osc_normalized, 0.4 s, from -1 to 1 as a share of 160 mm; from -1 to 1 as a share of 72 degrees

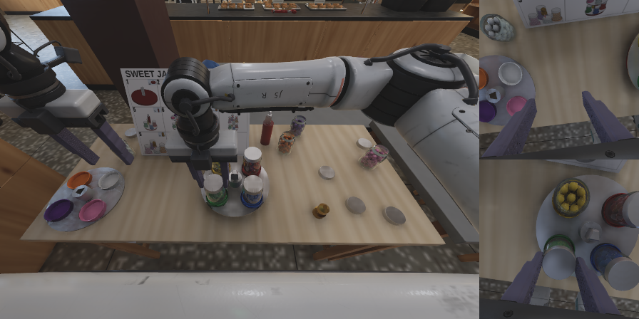R 353 69 123, 0 0 -100, 1 -100 0, 53. L 381 315 189, 0 0 -100, 1 -100 0, 76. Base. Head 0 53. Camera 144 0 496, 60 0 -80, 0 -100 0

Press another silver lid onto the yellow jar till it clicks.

[0.000, -0.001, 0.038, 0.000, 0.000, 0.000, -0.06, 0.000, 0.000, 0.000, 0.000, 0.000, 0.000, -0.18, 0.000, 0.000, 0.000, 0.000, 0.000]
